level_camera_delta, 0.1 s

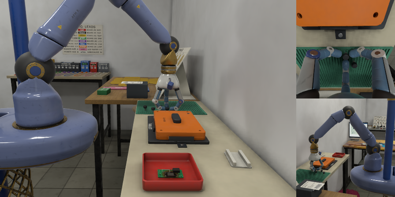R 80 234 839, 0 100 1, -87 0 50, 22, tips 0 -19 133, 17 9 132, -16 10 132. Base. Camera 1047, 0 22 98, 100 -1 0

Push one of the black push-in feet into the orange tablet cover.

R500500500500500500495t500505500i496498500m504497500 B500500500
